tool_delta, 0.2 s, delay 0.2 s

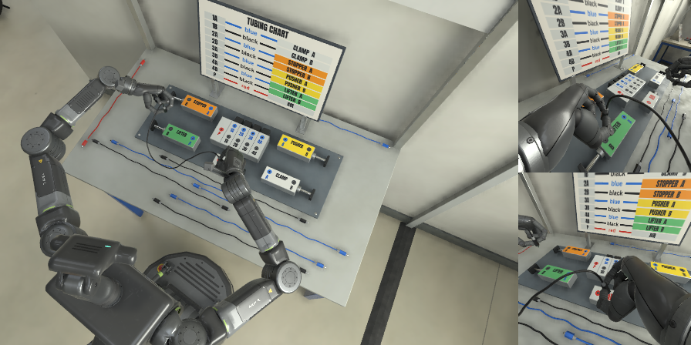R -133 1120 477, -53 80 29, 43 -4 90, 1, tips 18 34 106, 19 56 108, 6 45 62, -10 43 56, -22 42 51. L -337 1117 668, 42 73 -54, -82 4 -57, 1, tips 19 -34 107, 20 -57 107, 6 -44 63, -10 -43 56, -22 -42 51. Base. Camera 2094, 0 93 36, 100 0 0

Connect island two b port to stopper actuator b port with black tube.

R499500500500500500499t500508497i502490493m500500500r500500501l500500500 L500500500500500500499t501486493i501512492m500499499r500500501l500500500 B592519500
